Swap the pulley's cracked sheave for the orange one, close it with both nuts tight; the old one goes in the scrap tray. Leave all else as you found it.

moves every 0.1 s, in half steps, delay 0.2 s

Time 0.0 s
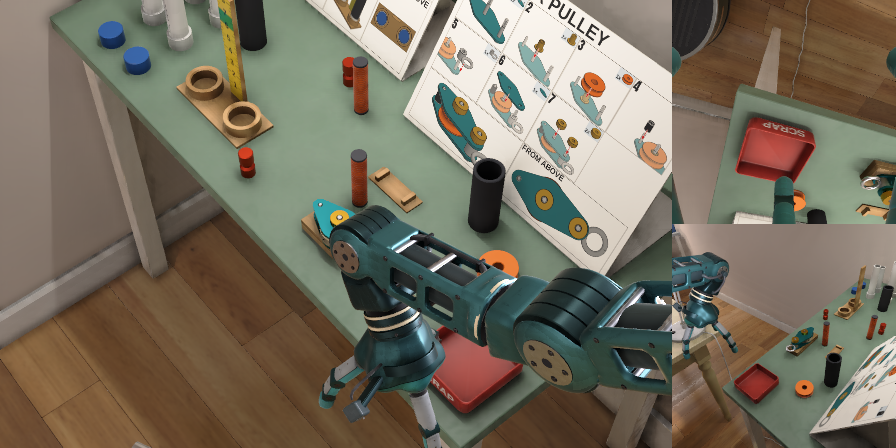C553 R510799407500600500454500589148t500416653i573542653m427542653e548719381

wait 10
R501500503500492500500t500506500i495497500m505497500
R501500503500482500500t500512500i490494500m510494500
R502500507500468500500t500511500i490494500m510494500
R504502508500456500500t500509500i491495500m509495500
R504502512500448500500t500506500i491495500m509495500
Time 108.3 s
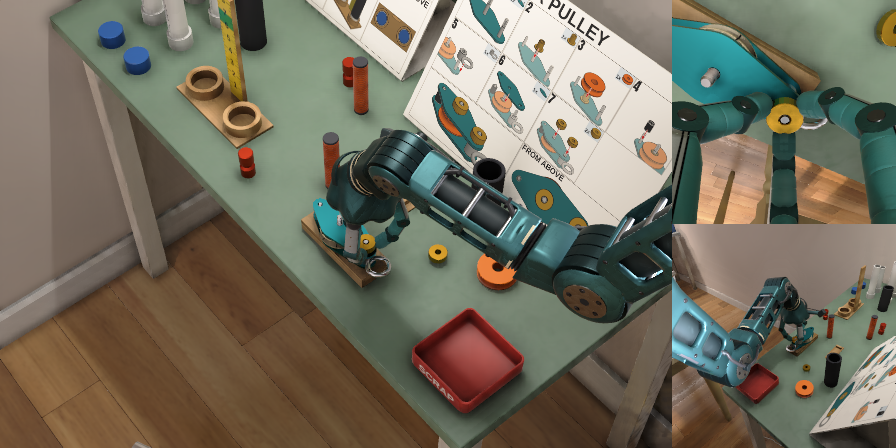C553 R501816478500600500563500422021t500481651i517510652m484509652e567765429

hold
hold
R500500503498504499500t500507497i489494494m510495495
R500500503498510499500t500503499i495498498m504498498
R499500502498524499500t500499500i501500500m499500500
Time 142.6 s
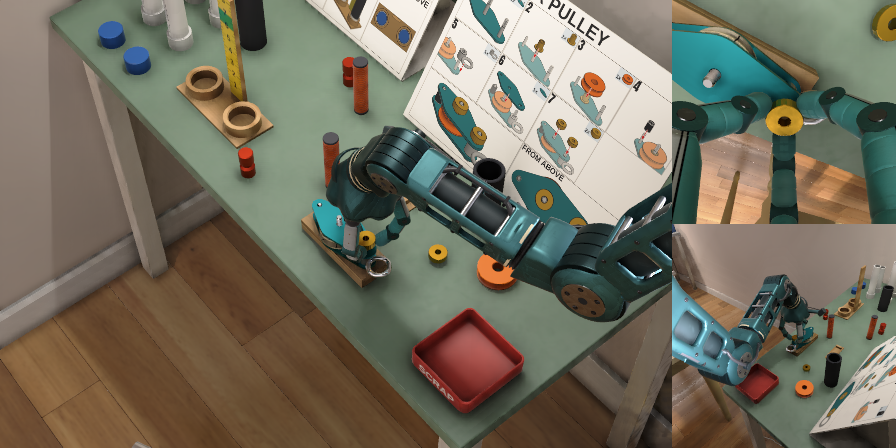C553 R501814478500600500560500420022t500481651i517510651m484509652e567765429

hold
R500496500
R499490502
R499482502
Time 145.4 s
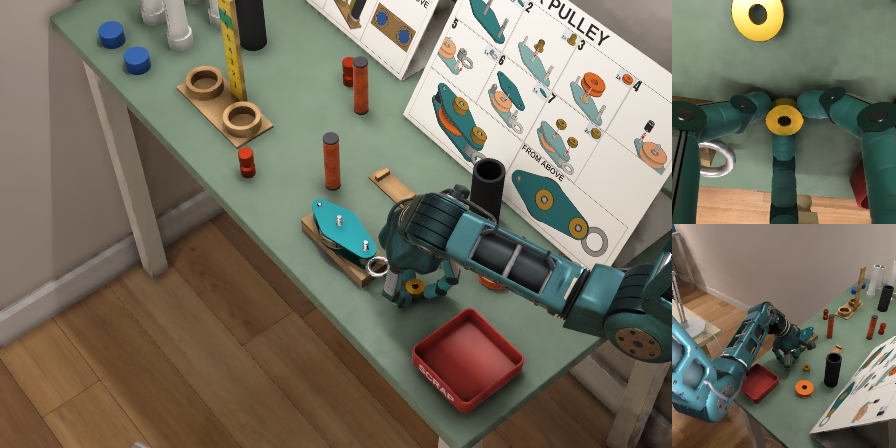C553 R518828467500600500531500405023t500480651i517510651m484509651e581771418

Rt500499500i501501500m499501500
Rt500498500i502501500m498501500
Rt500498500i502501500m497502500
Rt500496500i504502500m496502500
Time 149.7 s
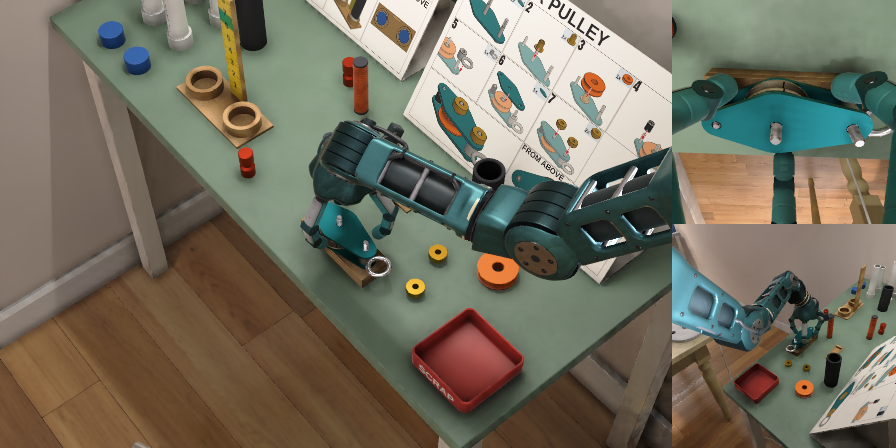C553 R494819489500600500520500402072t500456652i538522653m462522653e554756437

Rt500503498i496498498m508496497
Rt500506498i493496497m513493496
hold
hold
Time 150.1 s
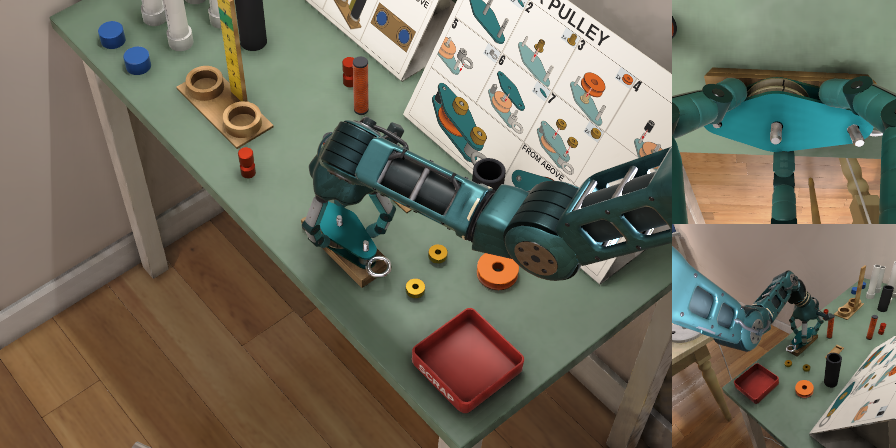C553 R494819489500600500520500402062t500461652i532519652m464521653e554756437

hold
R500496500
R500492500t500506498i494497498
R500484500
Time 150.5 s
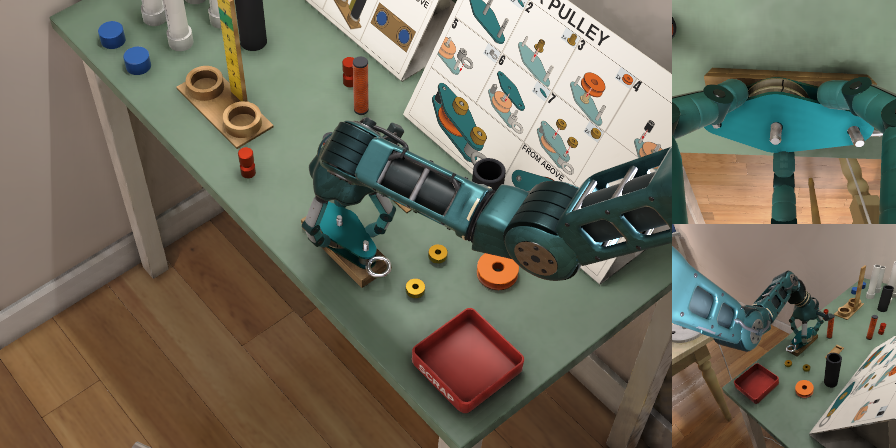C553 R494819489500600500520500402060t500462652i531518652m465520652e554756437

R501478498
R500474500
R500476500i494498499m511492497
R500480500
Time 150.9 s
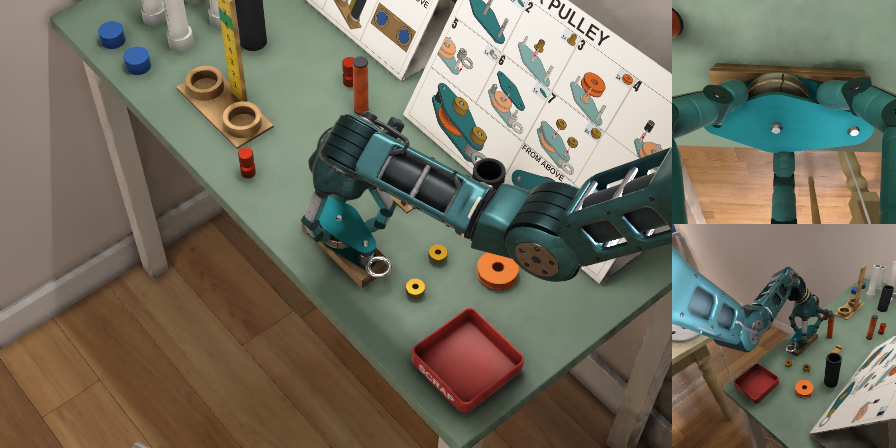C553 R495816489500600500520500402060t500462652i531518651m465520652e554756437

R500488500i494498499m511492497
R500494500498500499500i494498499m511492497
Ri494498499m511492497
Ri494498499m511492497
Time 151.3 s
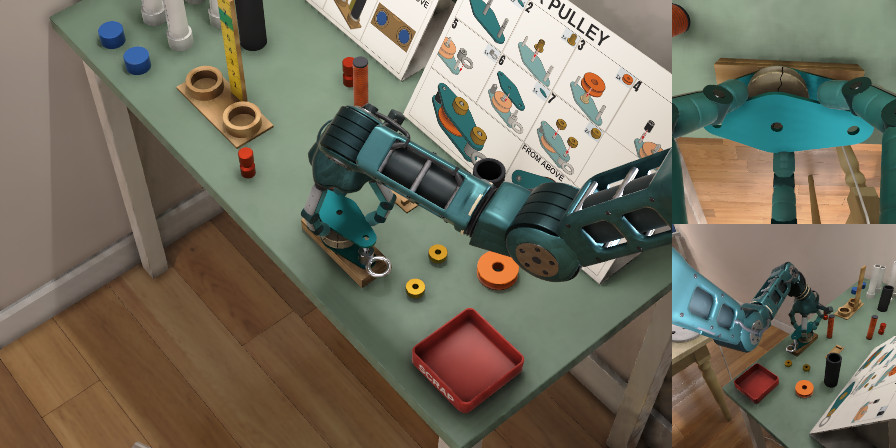C553 R494813489500600500520500402060t500462652i531518652m465520652e554756436

Ri494498499m511491497
R502500501i494498499m511491497
R504492505i494499499m511491497
R510486513i494499499m511491497
R526482532i494499498m511491497
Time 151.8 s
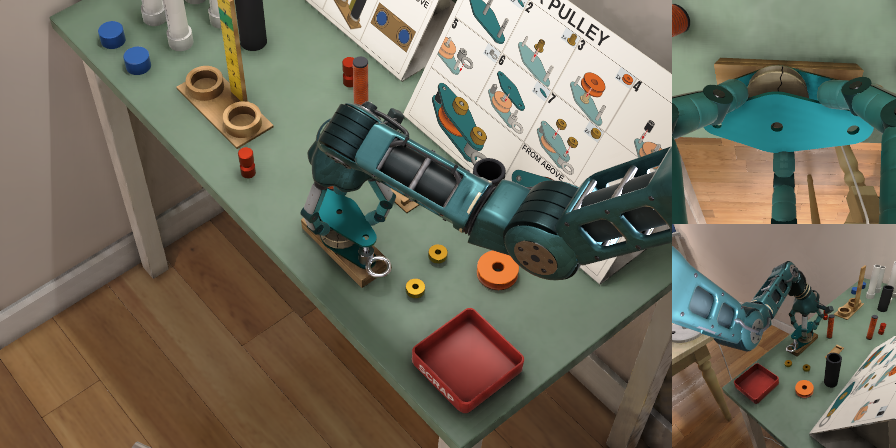C553 R494812489500600500520500402060t500462652i531518652m465520652e554756437

R541484552i494499498m511491497
R556490571i494499499m511491497
R562498580502500501500i494499499m511491497
R561508578i494499499m511491497
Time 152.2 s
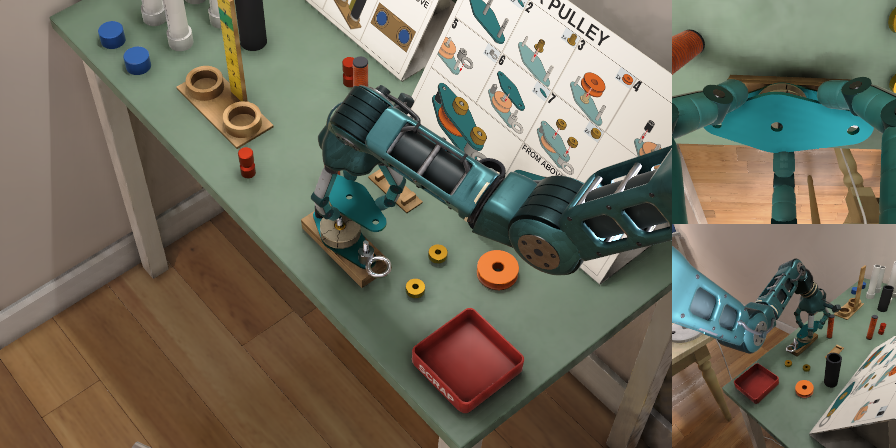C553 R499809495500600500520500402060t500462652i531518652m465520652e556756439

R553520569i494499499m511491497
R536540548i494499499m511491497
R522558527i494500499m511491497
R510562510i494500499m511491497
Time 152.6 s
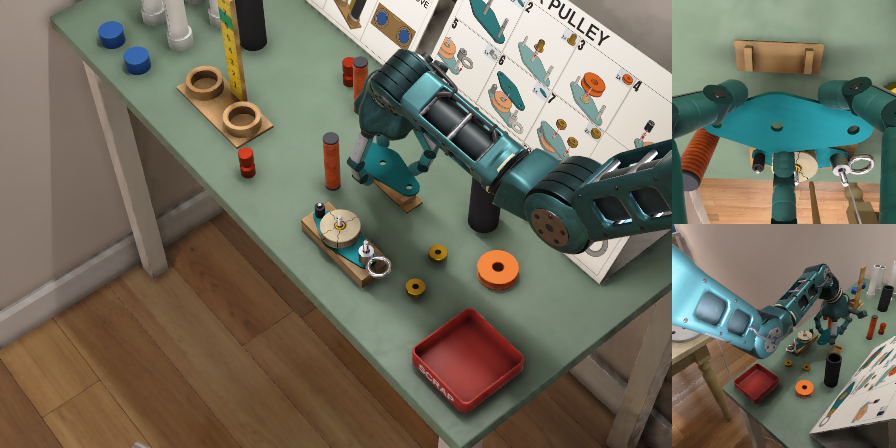C553 R511811511500600500520500402060t500462652i531518652m465520652e561755446

R503554502i494500499m511491497
R500538500i494500499m511491497
R498528499i494500499m511491497
R500516500i494500499m511491497
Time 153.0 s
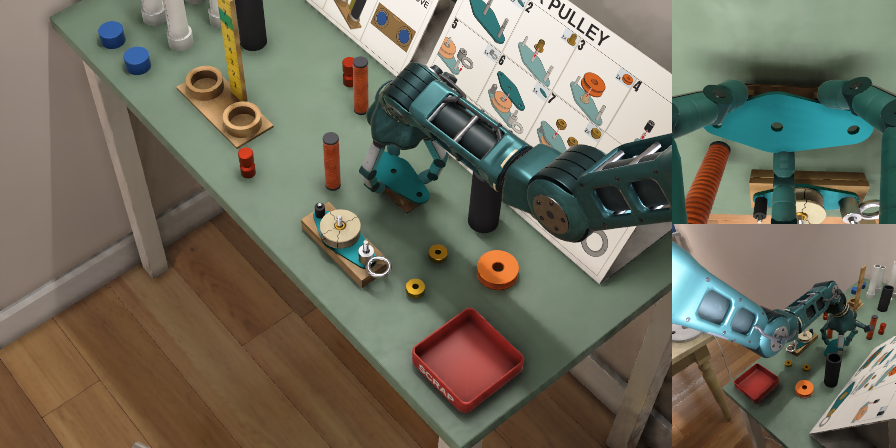C553 R514822515500600500520500402060t500462652i531518652m465520652e561754449

R500510500i494500499m511491497
R500504500i494500499m511491497
Ri494500499m511491497
Ri494500499m511491497
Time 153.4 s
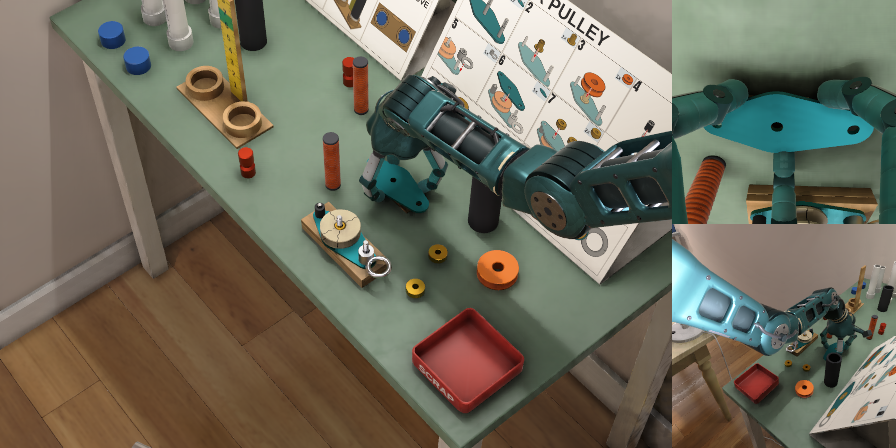C553 R514827515500600500520500402060t500462652i531518652m465520652e561754449

Ri494501499m511490497
Rt500504499i496500499m508493498
Rt500501500i499500500m503498500
Rt500499500i501500500m499500500
Rt500499500i501501500m499501500
R500502500t500498500i502501500m499501500
Rt500498500i502501500m498501500
Rt500496500i504502500m497502500
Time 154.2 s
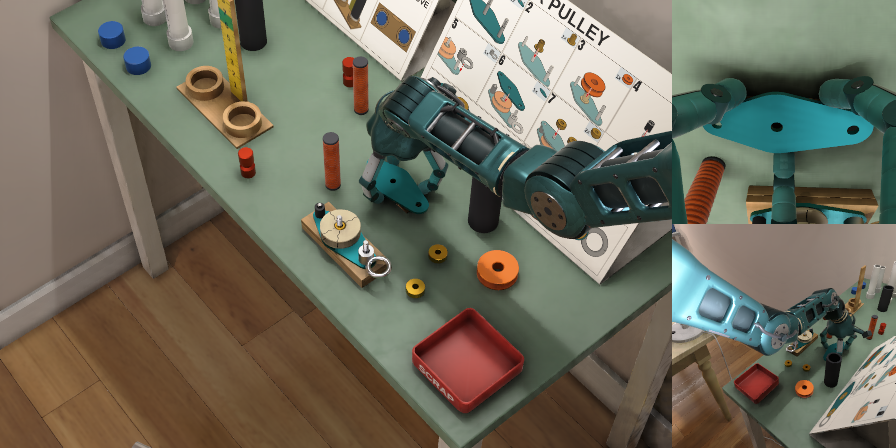C553 R514827515500600500520500402064t500461652i533519652m463521653e561754449

hold
Rt500497500i504503500m499501500
hold
R500498500t500498501
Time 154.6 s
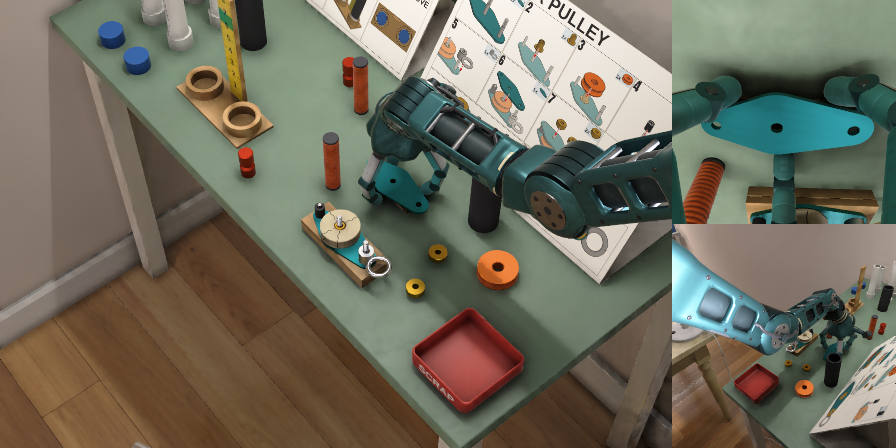C553 R514827515500600500520500402071t500457652i536521652m460523653e561754450

R500492500
R500484500i501501500
R500472500
R501460498
R496450495498502499500
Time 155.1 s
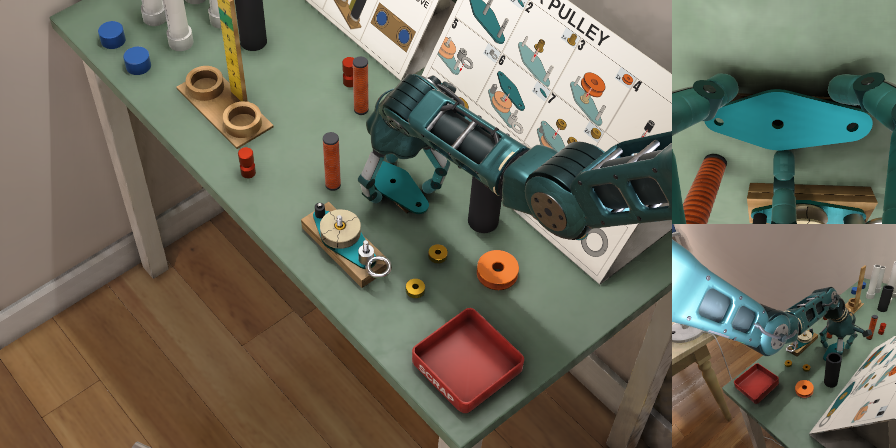C553 R514825515500600500520500402074t500455653i538522652m460523653e561754449

R490444487t500501500
R472450471t500504499i495497500m505497499
R457464451t500501500i500500501m501499500
R442476435500502500500
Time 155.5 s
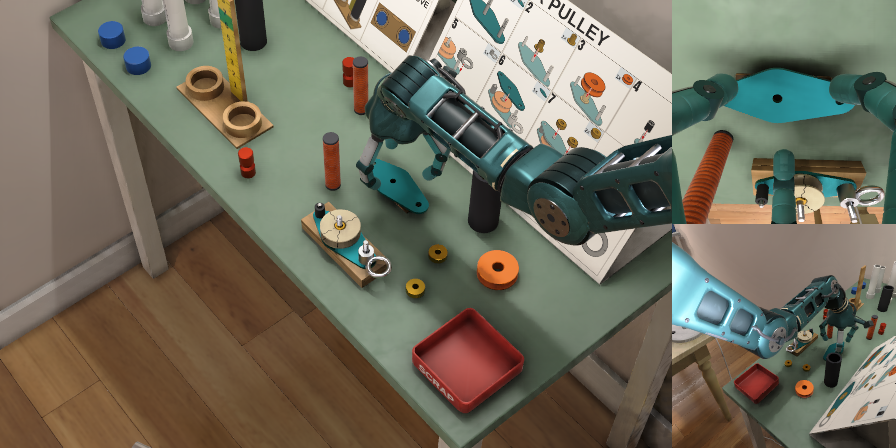C553 R513816514500600500519500402074t500455653i539522652m460523653e561755448

R432484425i502501500
R432490425498504499500
R437490431
R453494449500502500500
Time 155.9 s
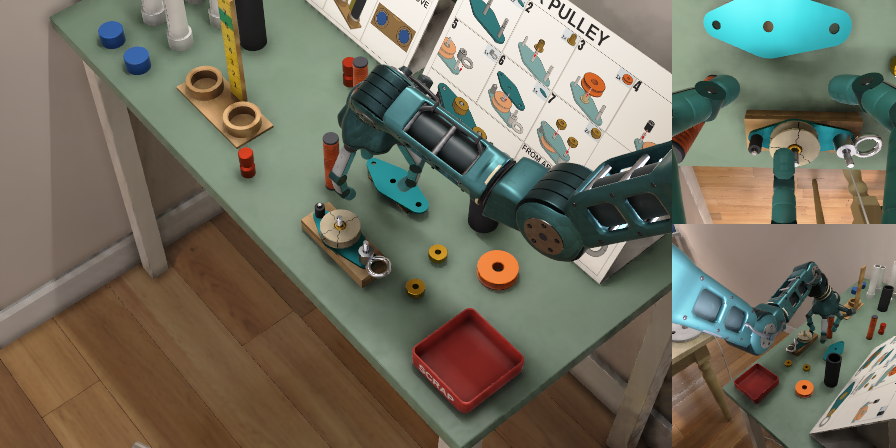C553 R502810501500600500518500402072t500456653i538522653m462522652e557755442

R471496465
R487498485
hold
hold
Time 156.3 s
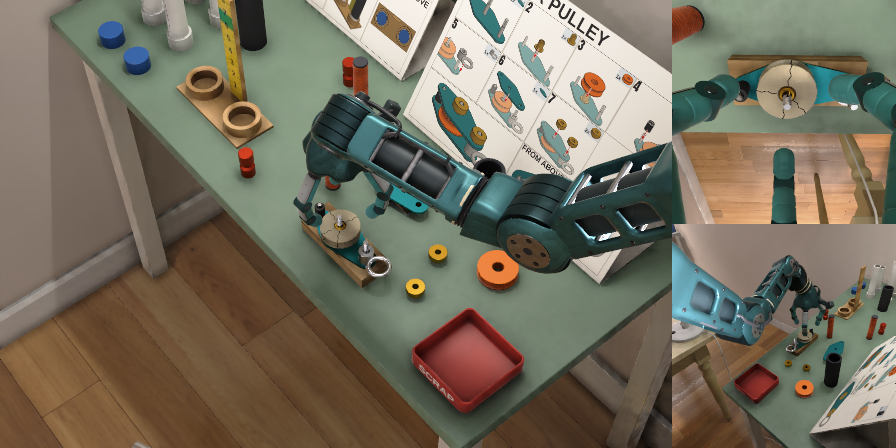C553 R492809490500600500516500401072t500456653i538522652m462522652e551754438

R500500500
hold
R500506500
R502514501
R502524501
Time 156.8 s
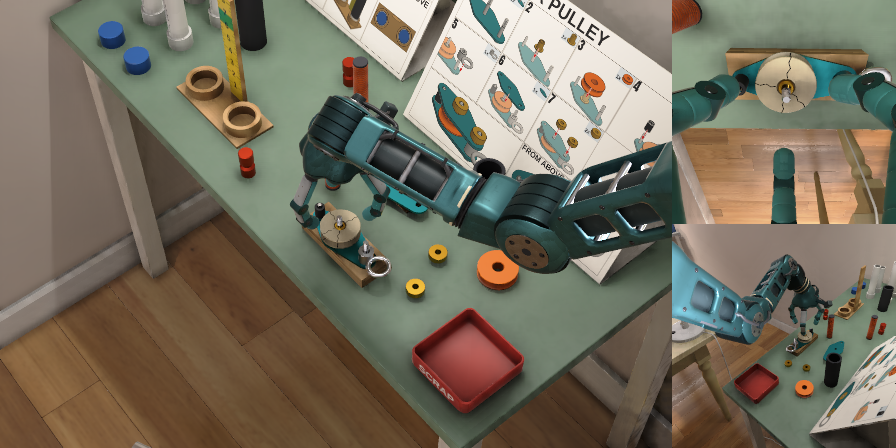C553 R492808489500600500516500401072t500456653i539522652m462522652e551754438

R503534500
R500538500
R500540500
R500534500
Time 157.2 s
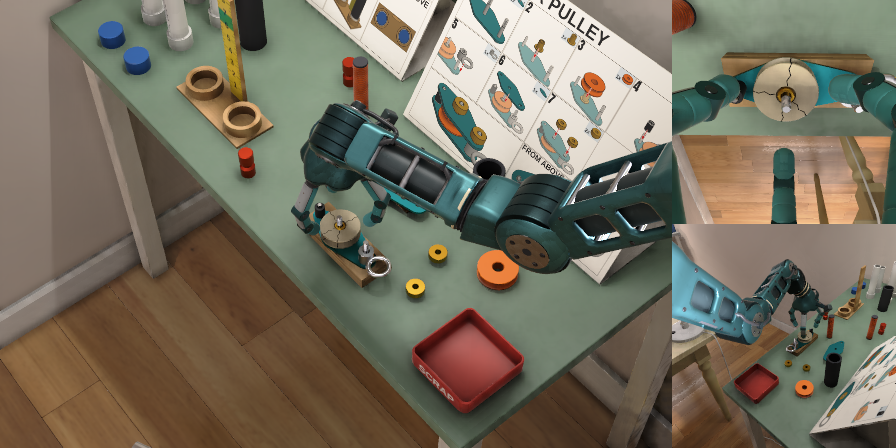C553 R492813489500600500516500401072t500456653i539522652m462522652e551754438

R500528500
R500520500
R500514500
hold
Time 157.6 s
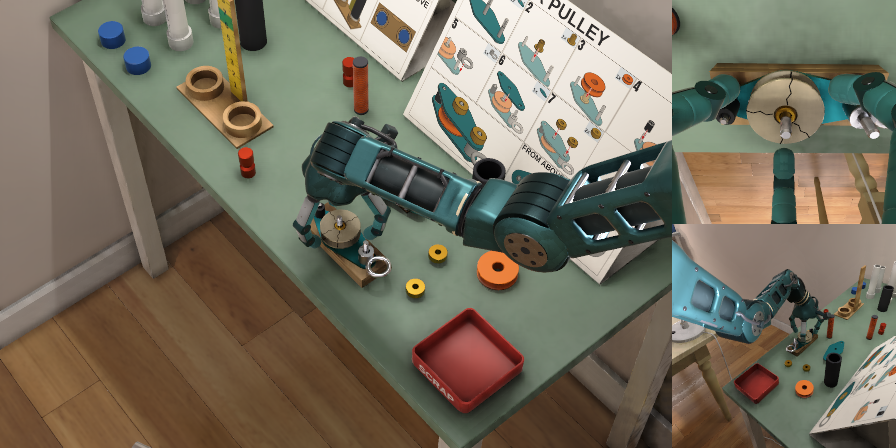C553 R492820489500600500516500401072t500456653i539522652m462522652e550753438

hold
hold
Rt500506500i495497500m505497500
Rt500512500i490495500m510494500
Rt500512500i490494500m510494500
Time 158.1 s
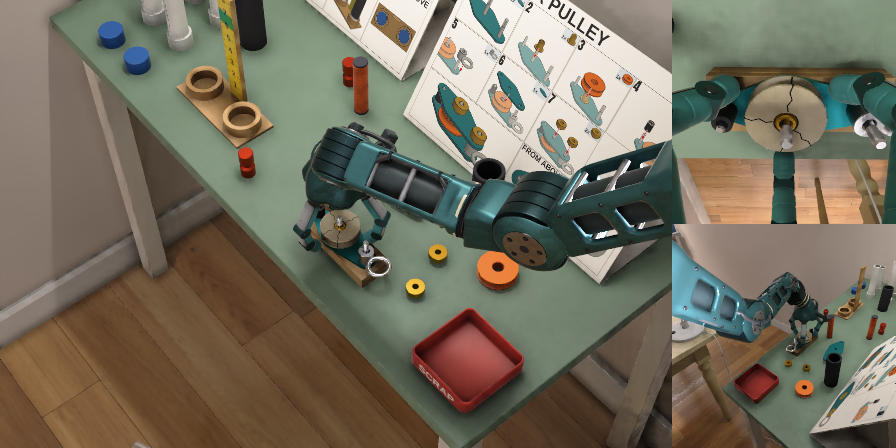C553 R492822489500600500516500401072t500456653i539522652m462522652e550753438

Rt500513500i490494500m511494500
Rt500506500i491495500m506497500
Rt500502499i498499499m502499499
Rt500505497i493496497m507496497
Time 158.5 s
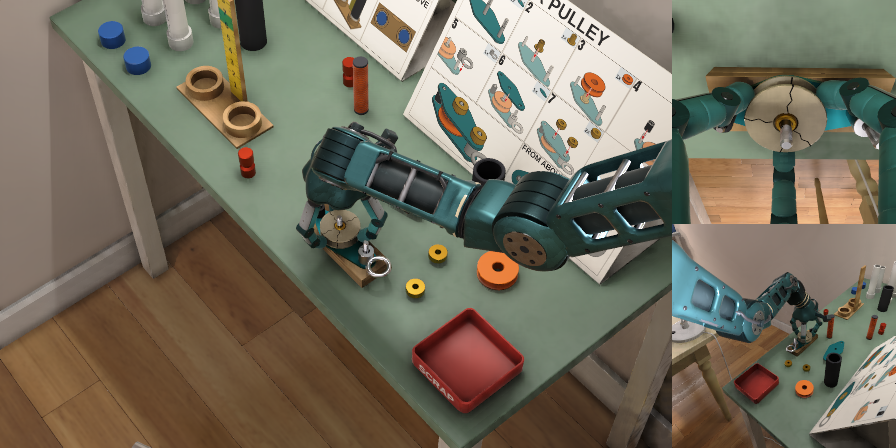C553 R492822489500600500516500401050t500468653i530517653m471517653e550753438

Rt500507497i492495496m509495496
Rt500508497i491495496m510495496
Rt500509497i490494496m510494496
Ri489494496
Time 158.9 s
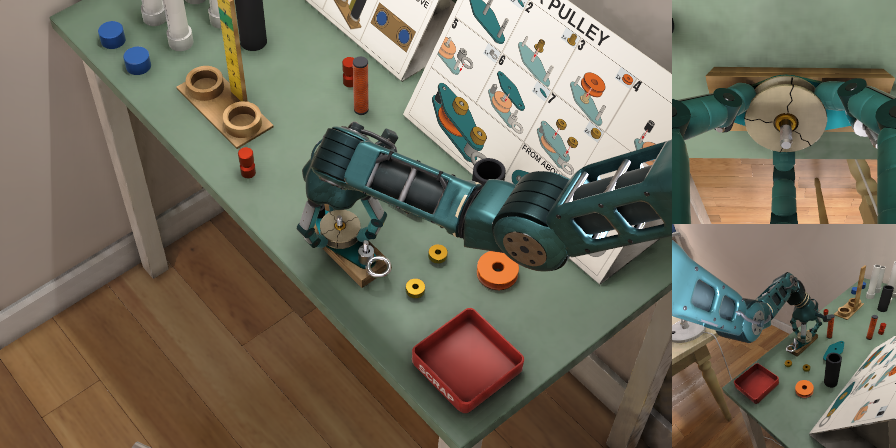C553 R492822489500600500516500401048t500469652i529517652m472516652e550753438

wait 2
R500496500
R500492500
R500486500
R500480500
R500474500
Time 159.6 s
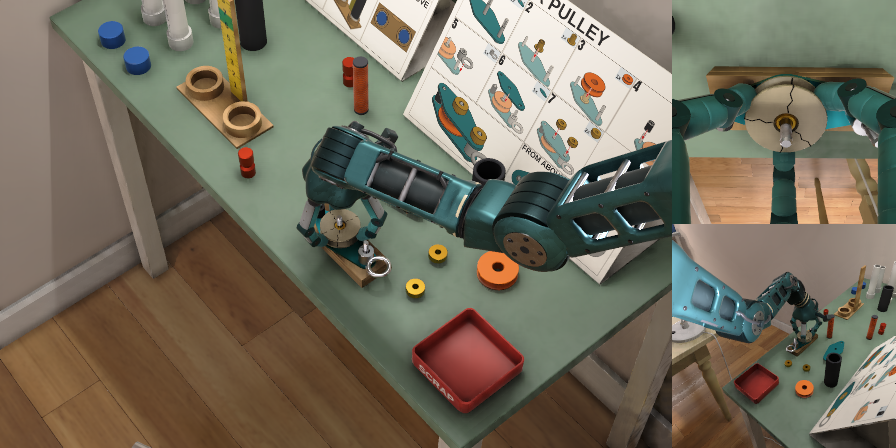C553 R492821489500600500516500401048t500469652i529517652m472516652e550753438

R500468500
R500462500
R500462500
R500470500
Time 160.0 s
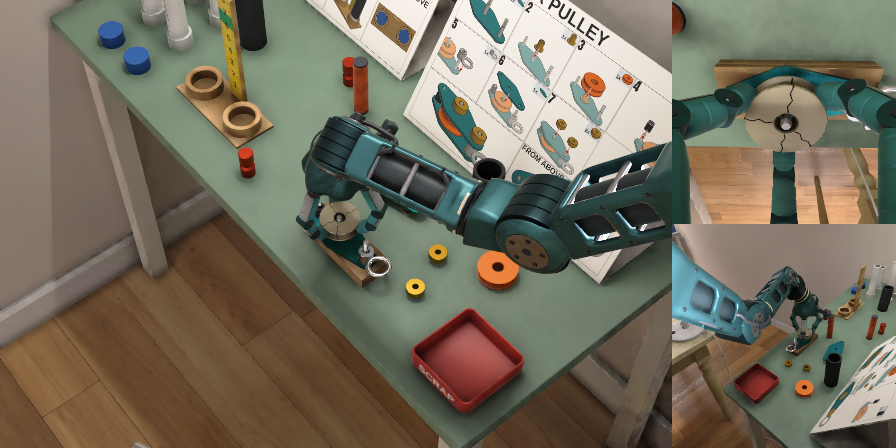C553 R492816489500600500516500401048t500469652i529517652m472516652e551754438

R500480500
R500488500
hold
hold
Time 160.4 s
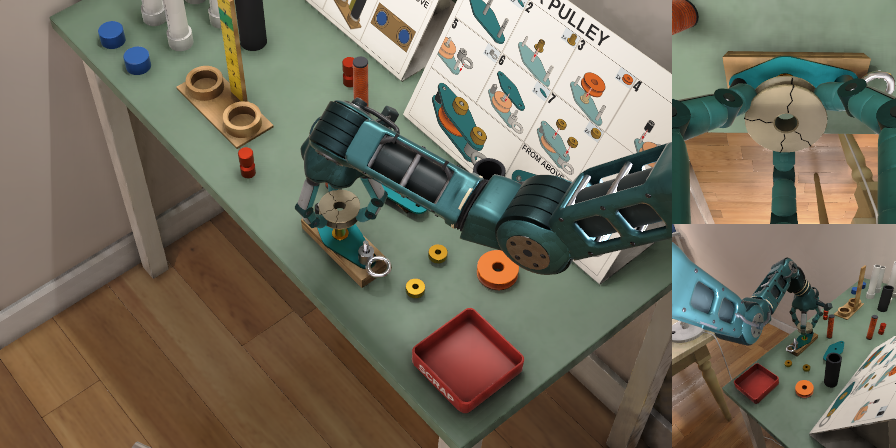C553 R492810489500600500516500401048t500469652i529517652m472516652e551754437

hold
R510500490500498500500
R521500476500496500500
R542502452500494500500
R557500433500492500500
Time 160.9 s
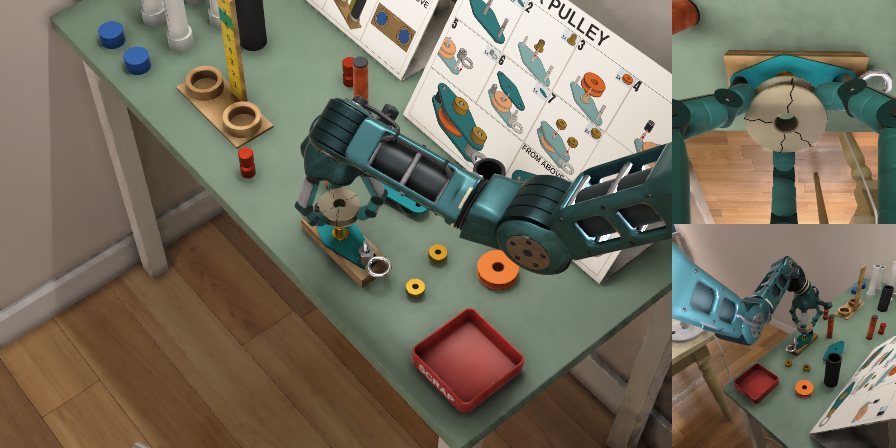C553 R492809489500600500517500401048t500469652i529517652m472516652e552754437

R569502420498490499500
R572502417498488499500
R573504415498488499500
R573504415498488499500
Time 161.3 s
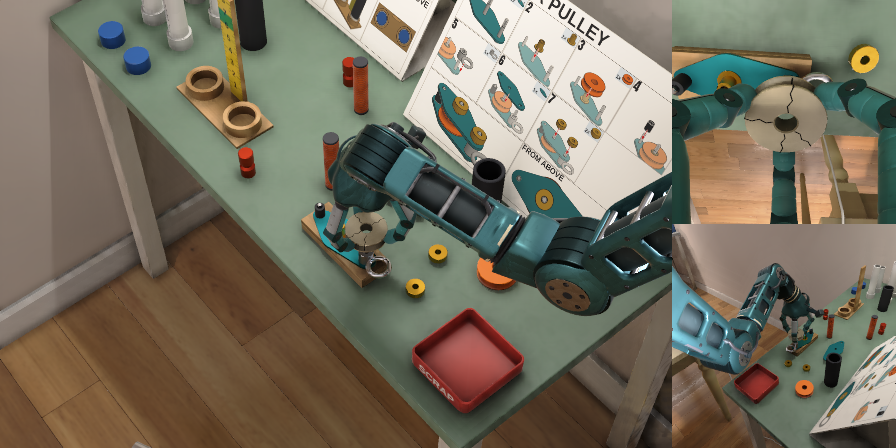C553 R503810477500600500522500402048t500469652i529517652m472516652e564764428

R572504417498488499500
R573504415498488499500
R575502416498488499500
R573504418498490499500
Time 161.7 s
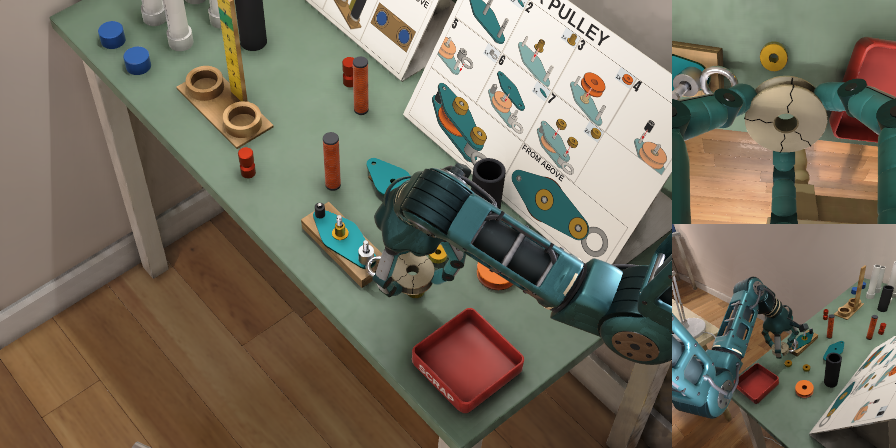C553 R518810459500600500530500405048t500469652i529517652m472516652e581771416

R563512428500490500500
R552520439498492499500
R532526462498494499500
R517524481
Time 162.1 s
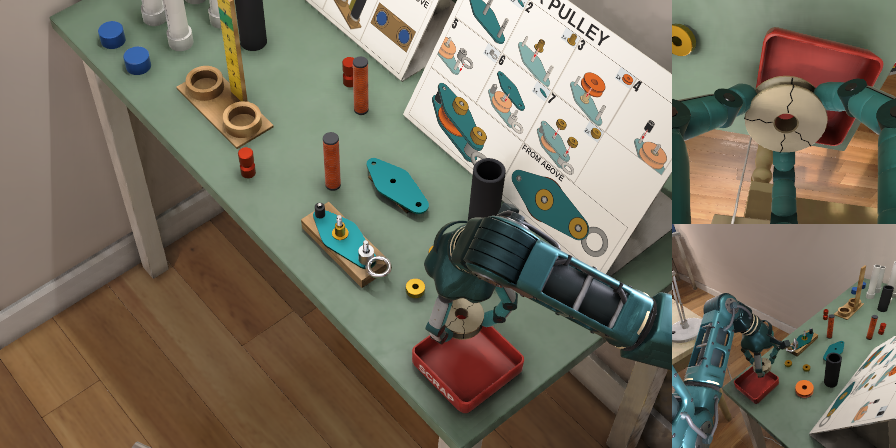C553 R533811443500600500538500407047t500469652i529517652m472516652e600773408

R505516494
hold
hold
hold
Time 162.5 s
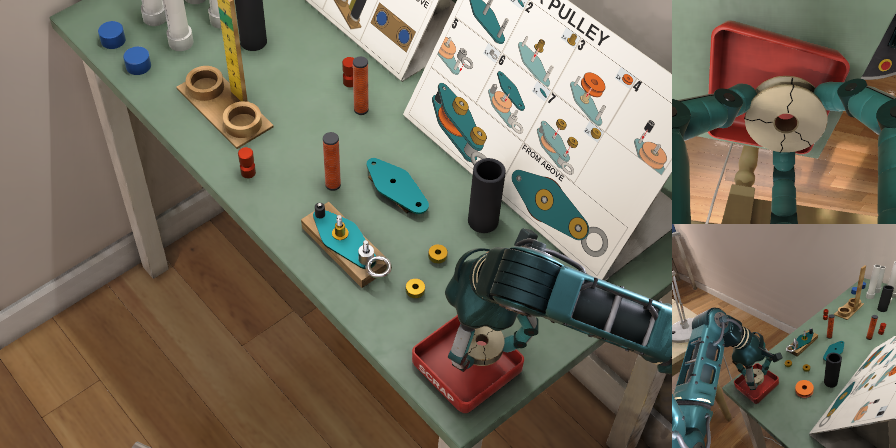C553 R538816437500600500540500408047t500469652i529517652m472516652e608772407

R499504502
R496510502
R496520502
R494526501
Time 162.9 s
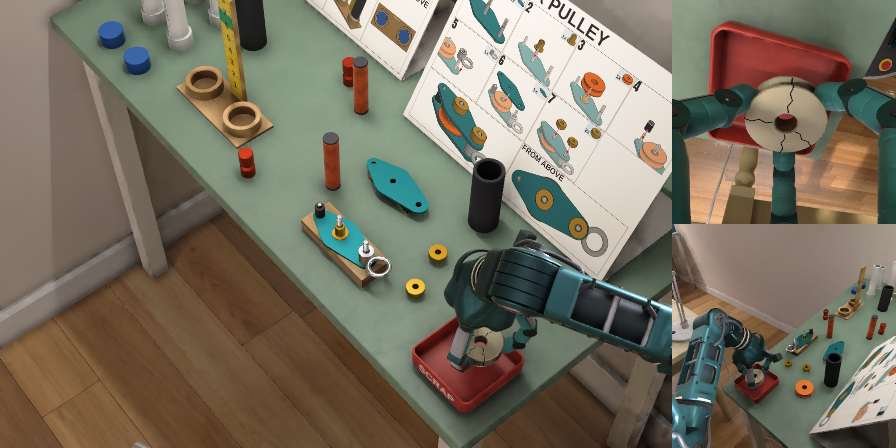C553 R537817437500600500540500408047t500469652i529517652m472516652e607772407

R496530502
R497530500
R500530500
R500526500
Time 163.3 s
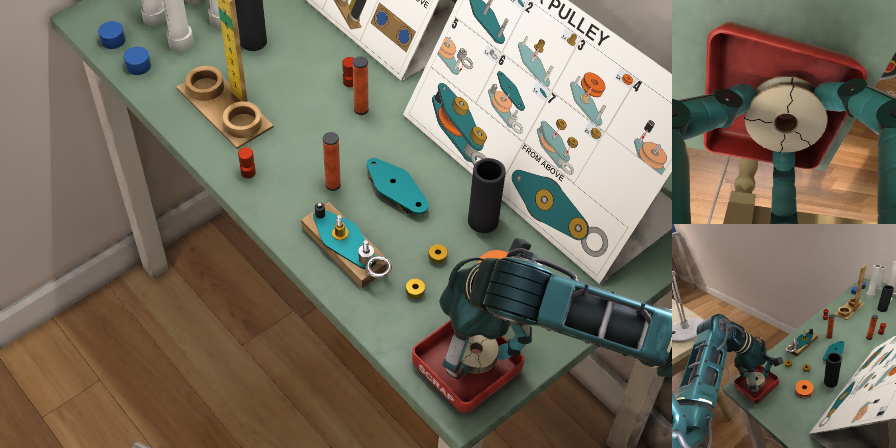C553 R536822438500600500540500408047t500469652i529517652m472516652e607772407

R500518500
R500512500
hold
hold
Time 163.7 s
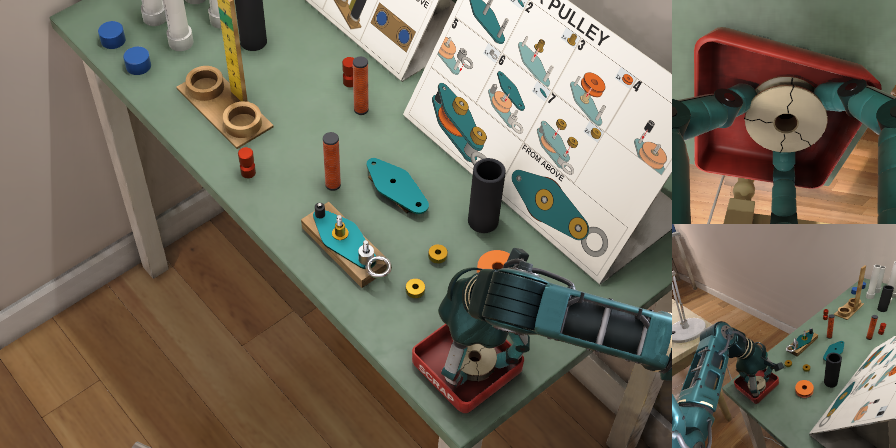C553 R536827438500600500540500408047t500469652i529517652m472516652e607772407

hold
Rt500504499i495496499m505497499
Rt500501500i499500500m501500500
Rt500499500i501500500m499500500
Rt500498500i501501500m499501500
Rt500498500i502501500m498501500
Rt500497500i503501500m497501500
Rt500497500i503502500m497502500
hold
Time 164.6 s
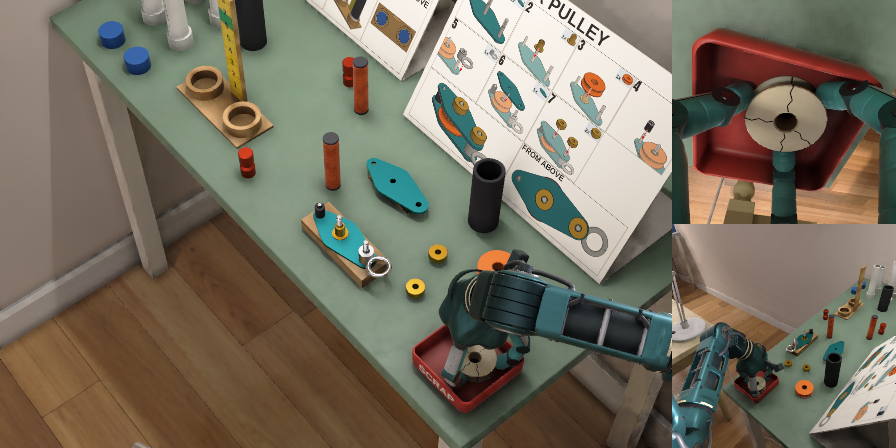C553 R536827438500600500540500408051t500467652i530517652m471517652e608772407

Ri503502500m497502500
hold
R500496500
R500490500i504502500
R500478500m497502500
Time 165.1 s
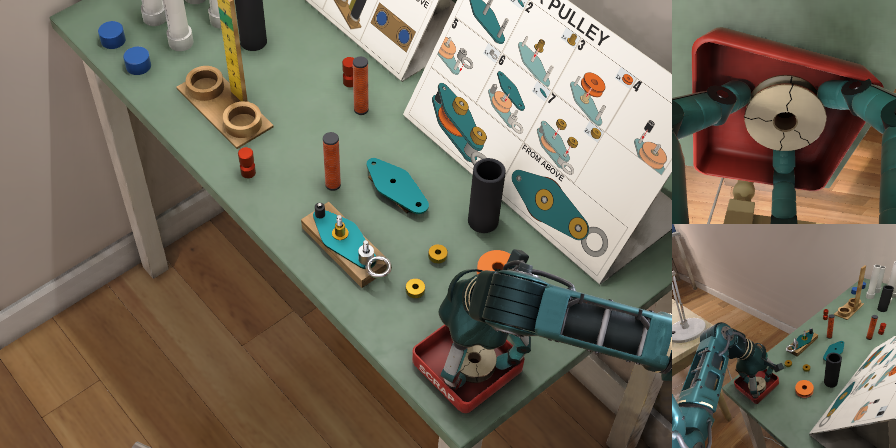C553 R536827438500600500540500408055t500464652i531518652m470517652e608772407

R500466500
R499456502t500499500i499499500m499500500
R500452503500502500500i498499500m501500500
R503456510500506500500t500493500i503502500m496503500
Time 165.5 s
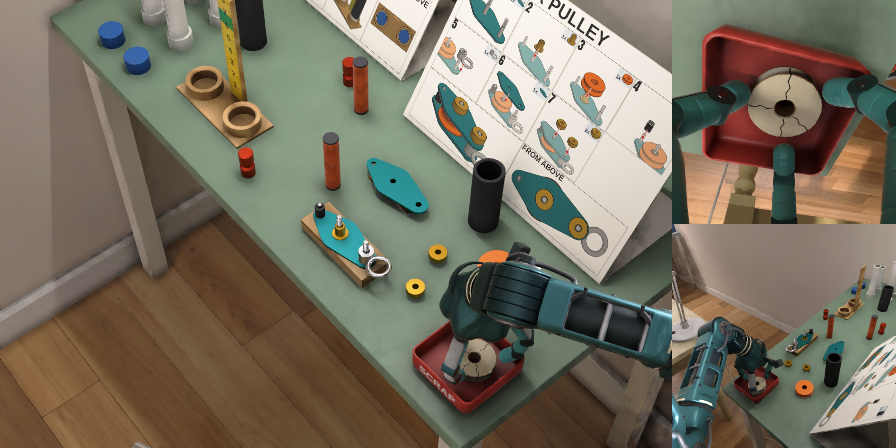C553 R536822438500600500540500408060t500464652i535520652m467519652e607772407

R507466520500512500500t500493500
R512480537500520500500
R517494551500528500500
R519502560500534500500
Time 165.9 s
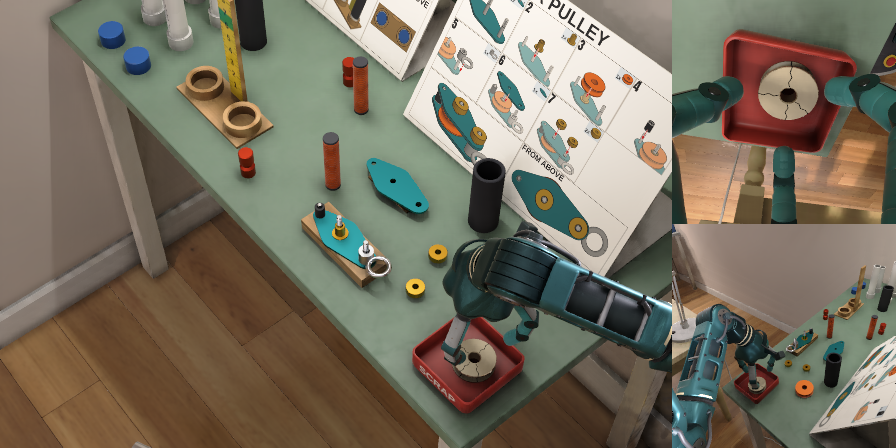C553 R537814441500600500534500406068t500458652i536521652m464521652e606772407

R520506563501536498500
R520506563501536498500
R520506563501536498500
R520504563500536500500
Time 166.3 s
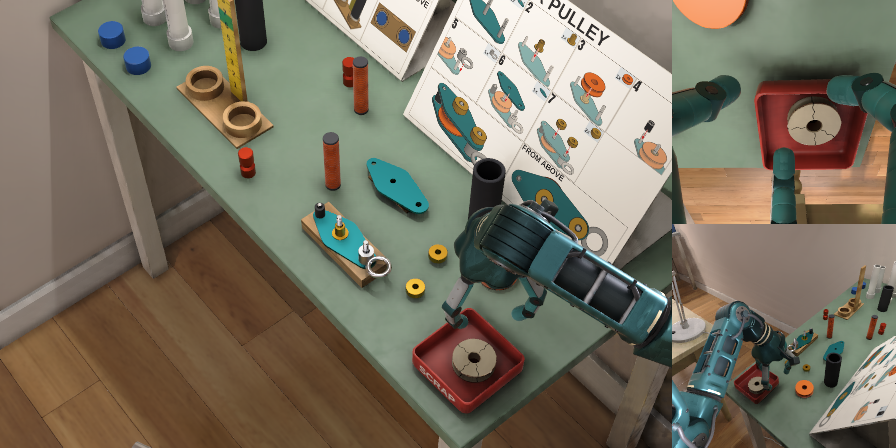C553 R541814453500600500511500401070t500457652i537522652m463522652e601773407

R520504563500538500500
R520506563503536500500
R518506559503534500500
R516504548501528498500
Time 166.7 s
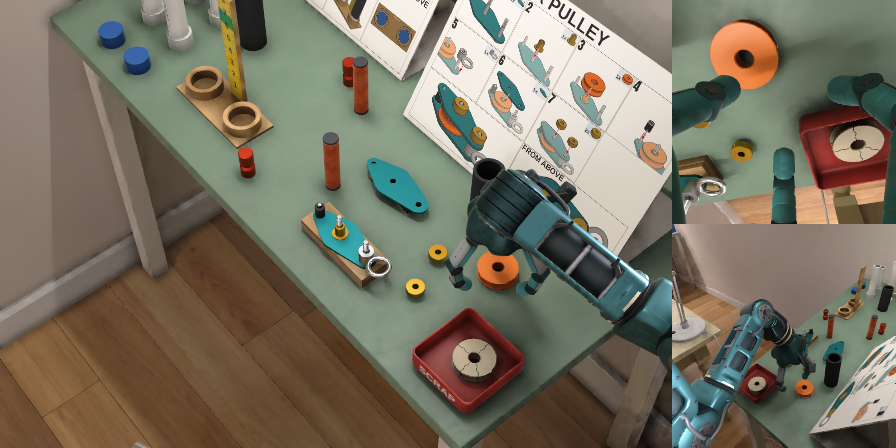C553 R545815466499600499485499401070t500457652i537522652m463522652e595773411

R510502533501520498500
R505500519501510498500
R502500507500504500500
hold
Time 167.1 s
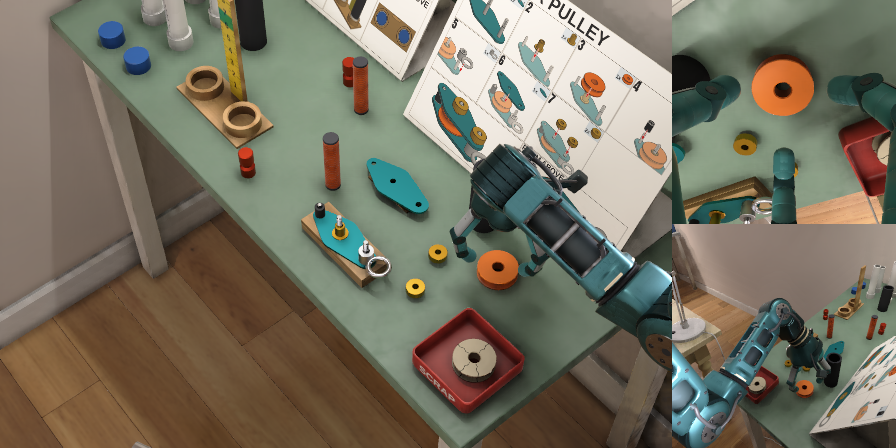C553 R548816475500600500467500405070t500457652i537522652m463522652e591772415

hold
R498508499
R498518499
R498532499
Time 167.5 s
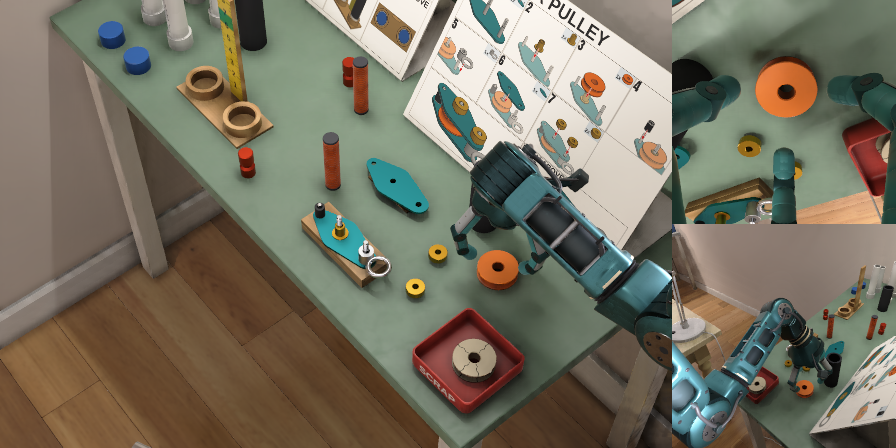C553 R548816475500600500466500406070t500457652i537522652m463522652e590772416

R498540499
R498544499
R498540499
R500528500
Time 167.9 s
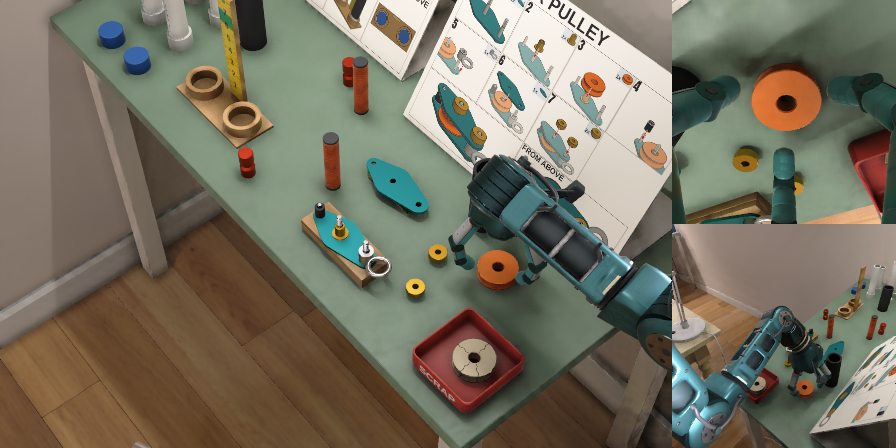C553 R548823475500600500467500406070t500457652i537522652m463522652e591772415

R500518500
hold
hold
R500502500t500503500i498499500m502499500
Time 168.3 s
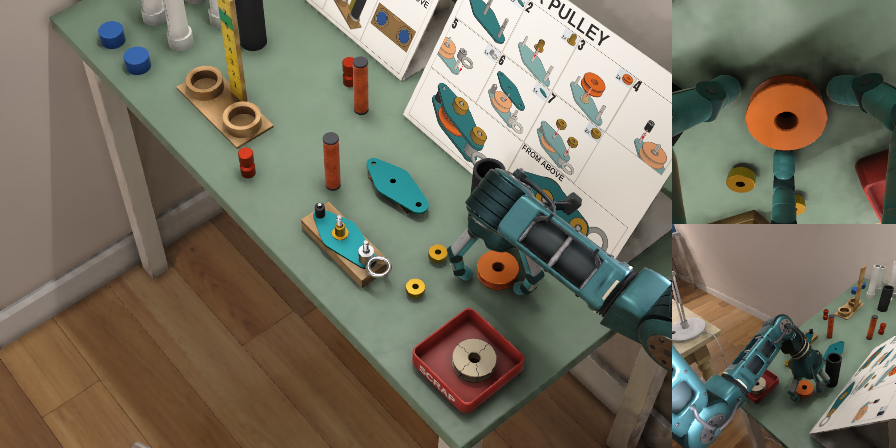C553 R547828475500600500467500406070t500457652i537522652m463522652e591772415

Rt500508500i494496500m507496500
Rt500512500i490494500m510494500
Rt500512500m510494500
Rt500512500i491495500m509495500
R500502500500498500500t500501500i499500500m501500500
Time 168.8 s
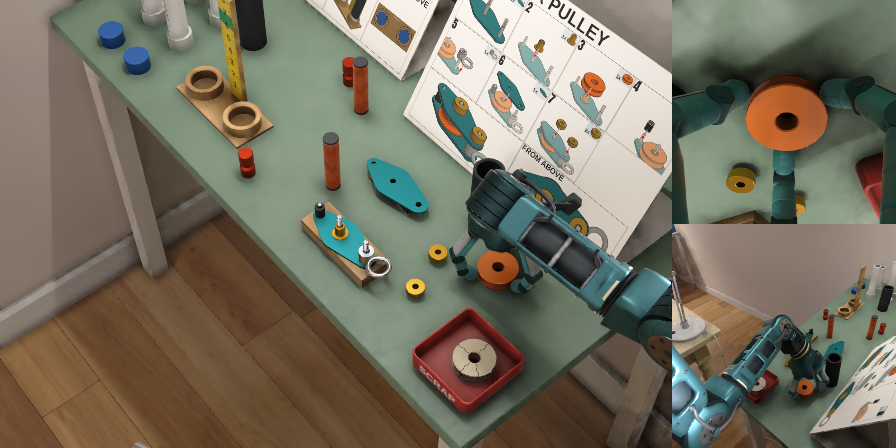C553 R547828475500600500467500406054t500465652i531518652m470518652e591772415

Rt500503498i495497498m504497498
Rt500506497i491495497m509495497
Rt500508497i489494496m511494496
Ri490494497
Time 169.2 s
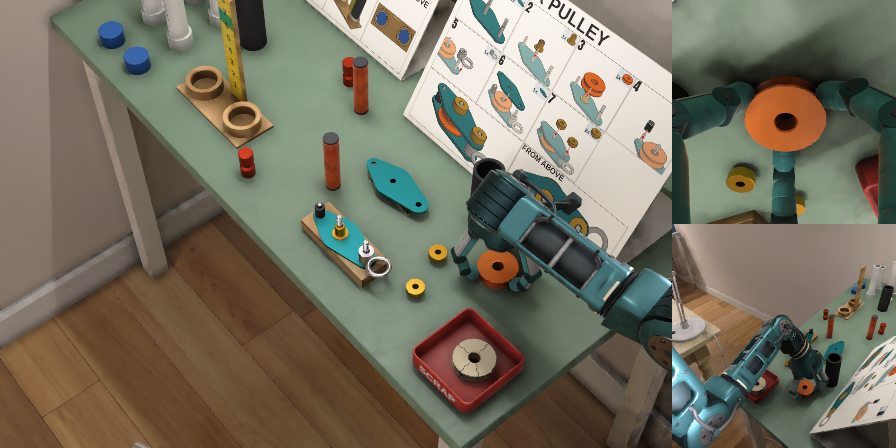C553 R547828475500600500467500405050t500467652i530517652m471517652e591772415

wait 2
R500494500
R500484500
R500466500
R500452500
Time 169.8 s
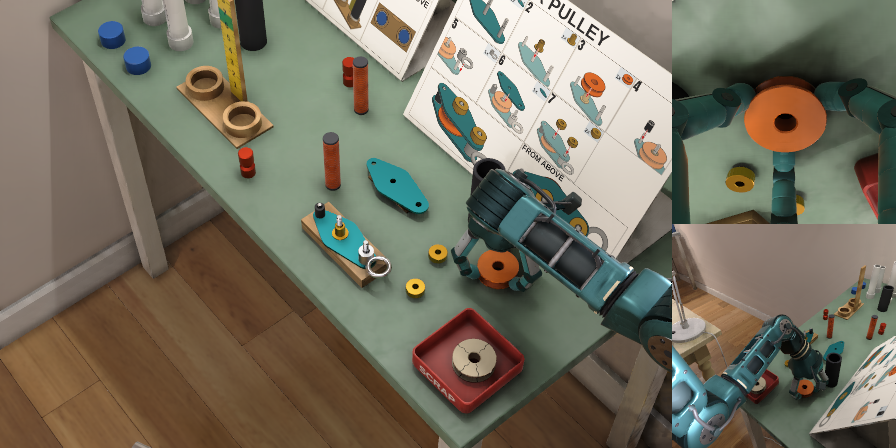C553 R548828475500600500467500405049t500468652i529517652m472516652e591772415

R500434500
R497422500
R485418503498498499500
R468426508500492497500
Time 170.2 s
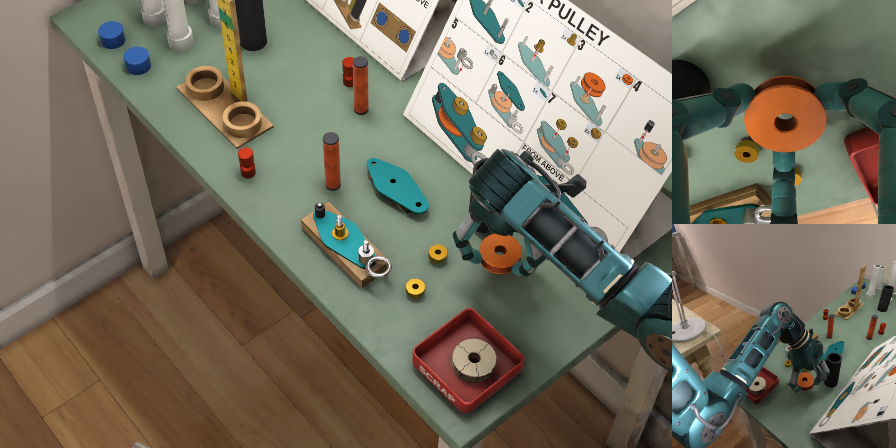C553 R548816475499600500467500405049t500468652i529517652m472516652e591772415

R439450516501484498500
R413474524500478500500
R396492526498474499500
R390498529500472500500
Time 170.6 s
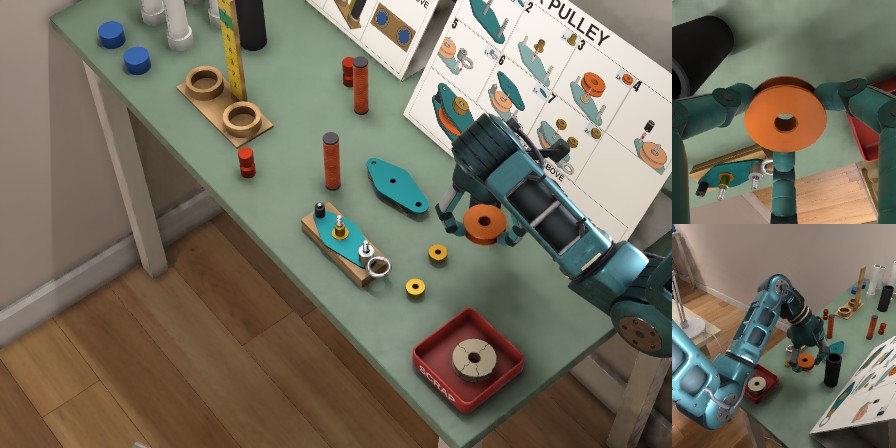C553 R539804477500600501475501403049t500468652i529517652m472516652e584771420

R387500529499470502500
R390498529500472503500
R390500529500472503500
R394502527502472501500
